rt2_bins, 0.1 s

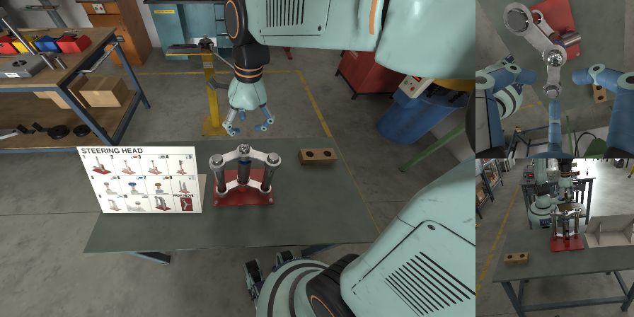R 391 83 390, 0 0 -100, 47 -88 0, 50, tips 0 -33 134, 29 16 133, -29 17 134. Base. Camera 45 192 734, 57 -14 -81, -24 -97 0

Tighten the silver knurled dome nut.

0 128 128 132 128 128 128 165 128 128 128 128 128 128 128 128 128 128 128 128
